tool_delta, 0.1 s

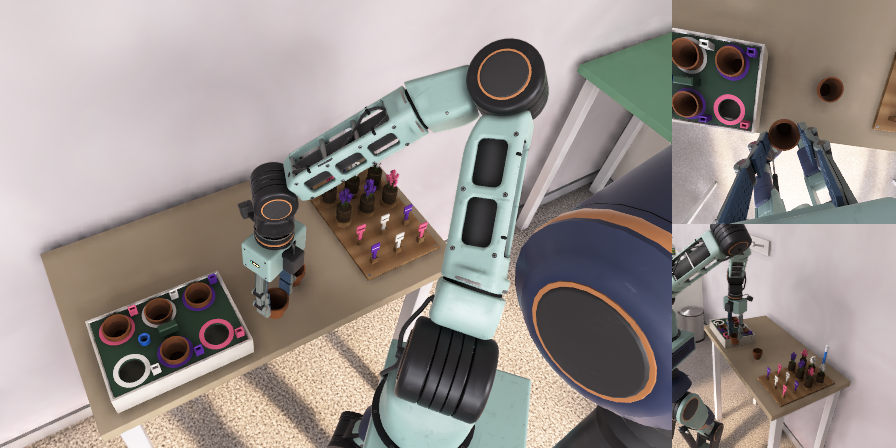R -47 898 566, 0 100 0, 59 0 81, 50. Base. Camera 1018, 6 77 64, 100 -7 0

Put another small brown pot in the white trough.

R513479485500500483494 B500500500
